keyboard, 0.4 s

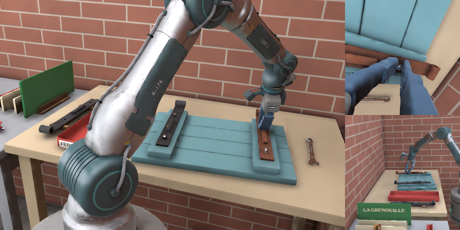R 324 461 995, 5 94 33, 13 -34 93, 12. Base. Camera 518, 2 41 91, 100 -4 0

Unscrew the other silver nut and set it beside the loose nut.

> a4 r1 q40 x2
